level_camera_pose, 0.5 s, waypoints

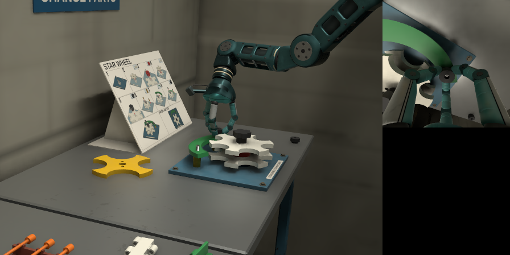R 100 408 1490, -1 100 0, 38 1 92, 24, tips 0 -19 152, 18 11 151, -19 11 152. Base. Camera 485, 1 26 97, 100 -5 0
R525602622499600500538501592024t500500500i500500500m500500500 B500500500

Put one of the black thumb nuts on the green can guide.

R525603622499600500551501586029t500497500i502502500m498502500
